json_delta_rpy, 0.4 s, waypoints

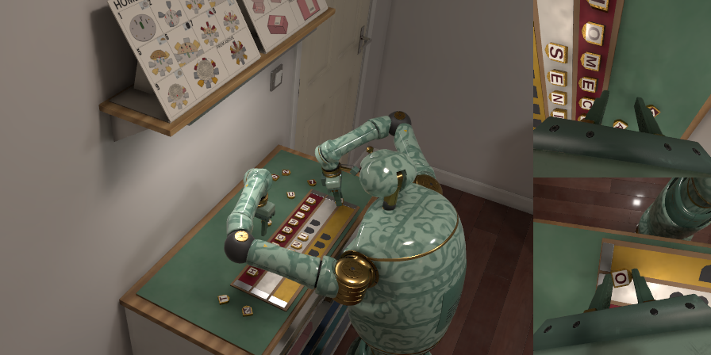R 401 -243 62, -25 -14 -96, -46 89 -1, 34. L 537 81 72, 0 0 -100, 99 10 0, 46. Base. Camera -317 1269 1407, 45 -65 -61, -81 -59 3

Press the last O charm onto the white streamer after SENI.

{"right": {"position": {"x": 13.5, "y": 110.0, "z": -0.6}, "rotation": {"roll": 0.6, "pitch": 0.2, "yaw": 44.2}, "grip": 0.22}, "left": {"position": {"x": 20.6, "y": 18.1, "z": -0.3}, "rotation": {"roll": 0.2, "pitch": -0.4, "yaw": 0.0}}, "base": {"forward": 0.0, "left": -0.1, "turn_left": 0.0}}
